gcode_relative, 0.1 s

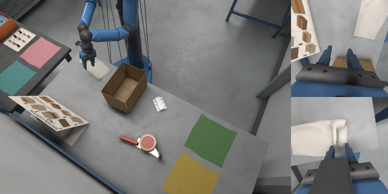R 310 -141 39, 33 8 -94, -11 -99 -13, 36. L 470 77 228, 33 -5 -94, -91 25 -33, 49. Base. Camera 864 823 1239, -34 -26 -90, -52 85 -5

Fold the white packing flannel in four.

T1 G91 G1 X-0.8 Y-1.1 Z-0.3 A-0.3 B-1.1 C-0.5 S35.8
T2 G91 G1 X-3.4 Y-17.6 Z-9.5 A-0.3 B2.1 C-0.1 S45.7
